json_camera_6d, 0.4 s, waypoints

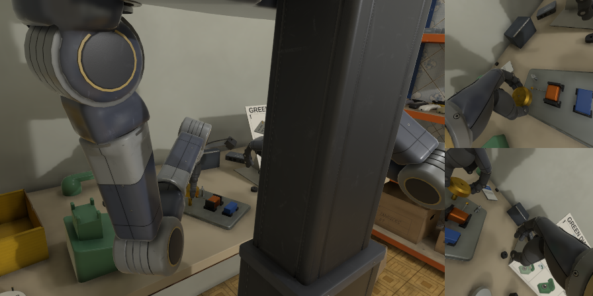R 105 60 955, -13 75 65, -68 -54 50, 30, tips 15 24 124, 24 69 125, 7 70 125, -10 41 66, -22 39 60. L -94 119 894, -6 94 35, 27 35 -90, 46, tips 15 -17 125, 23 -77 126, 6 -77 125, -10 -43 56, -22 -42 51. Base. Camera 489, 5 -94 -34
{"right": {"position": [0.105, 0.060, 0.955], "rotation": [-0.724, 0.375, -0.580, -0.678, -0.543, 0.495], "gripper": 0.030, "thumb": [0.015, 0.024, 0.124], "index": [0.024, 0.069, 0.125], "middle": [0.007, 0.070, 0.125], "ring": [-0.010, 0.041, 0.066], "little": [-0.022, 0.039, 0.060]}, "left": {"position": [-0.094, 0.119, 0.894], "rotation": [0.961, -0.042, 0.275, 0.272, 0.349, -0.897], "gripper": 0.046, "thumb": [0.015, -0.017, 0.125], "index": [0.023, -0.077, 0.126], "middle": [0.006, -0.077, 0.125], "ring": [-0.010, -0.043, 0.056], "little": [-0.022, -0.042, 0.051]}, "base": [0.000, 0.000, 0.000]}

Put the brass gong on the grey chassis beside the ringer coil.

{"right": {"position": [0.105, 0.060, 0.955], "rotation": [-0.723, 0.375, -0.579, -0.678, -0.543, 0.496], "gripper": 0.030, "thumb": [0.015, 0.024, 0.124], "index": [0.025, 0.068, 0.125], "middle": [0.007, 0.070, 0.125], "ring": [-0.010, 0.041, 0.065], "little": [-0.022, 0.039, 0.060]}, "left": {"position": [-0.096, 0.127, 0.898], "rotation": [0.961, -0.053, 0.271, 0.272, 0.341, -0.900], "gripper": 0.031, "thumb": [0.016, -0.035, 0.122], "index": [0.023, -0.068, 0.125], "middle": [0.006, -0.067, 0.123], "ring": [-0.011, -0.042, 0.056], "little": [-0.021, -0.041, 0.051]}, "base": [0.000, 0.000, 0.000]}
